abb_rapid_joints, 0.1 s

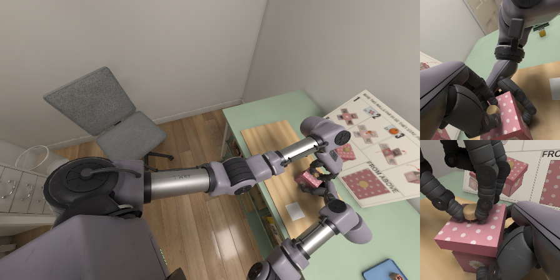R joints 30 -9 78 26 -69 16, 653 -68 29, -3 67 -75, 100 0 -3, 35, tips 15 13 115, 24 81 119, 5 45 62, -12 43 56, -28 40 51. L joints 58 -20 49 30 -88 -55, 651 -59 113, -3 -15 -99, -24 96 -14, 11, tips 15 -34 124, 22 -60 125, 5 -59 125, -12 -43 56, -28 -40 51. Torso joints 404. Base. Camera 198 55 680, 28 41 -87, 82 -57 0
T_ROB_R: MoveAbsJ [30.5,-8.7,78.3,25.6,-68.6,16.1], vmax, fine, tool0;
T_ROB_R: g_MoveTo 35.4;
T_ROB_R: Set_thumb [14.8,12.8,115.1];
T_ROB_R: Set_index [23.8,81.4,118.9];
T_ROB_R: Set_middle [5.0,45.1,62.4];
T_ROB_R: Set_ring [-11.8,43.1,55.9];
T_ROB_R: Set_little [-27.8,40.3,51.1];
T_ROB_L: MoveAbsJ [57.9,-19.7,49.3,29.7,-87.9,-55.4], vmax, fine, tool0;
T_ROB_L: g_MoveTo 11.0;
T_ROB_L: Set_thumb [14.9,-33.7,124.1];
T_ROB_L: Set_index [21.6,-60.0,125.0];
T_ROB_L: Set_middle [5.0,-59.2,124.8];
T_ROB_L: Set_ring [-11.8,-43.5,55.6];
T_ROB_L: Set_little [-27.7,-40.1,50.7];
Set_torso [403.9];
Set_base [0.0,0.0,0.0];

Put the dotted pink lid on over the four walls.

T_ROB_R: MoveAbsJ [30.4,-8.8,78.2,25.4,-68.7,16.1], vmax, fine, tool0;
T_ROB_R: g_MoveTo 20.5;
T_ROB_R: Set_thumb [15.9,20.5,114.3];
T_ROB_R: Set_index [23.8,73.0,118.1];
T_ROB_R: Set_middle [5.0,45.2,63.1];
T_ROB_R: Set_ring [-11.7,43.2,55.9];
T_ROB_R: Set_little [-27.6,40.4,51.2];
T_ROB_L: MoveAbsJ [57.6,-19.6,47.8,29.9,-86.5,-56.3], vmax, fine, tool0;
T_ROB_L: g_MoveTo 0.0;
T_ROB_L: Set_thumb [17.2,-50.1,118.5];
T_ROB_L: Set_index [20.7,-51.7,122.3];
T_ROB_L: Set_middle [5.0,-51.8,121.2];
T_ROB_L: Set_ring [-11.6,-43.6,55.6];
T_ROB_L: Set_little [-27.3,-39.4,51.2];
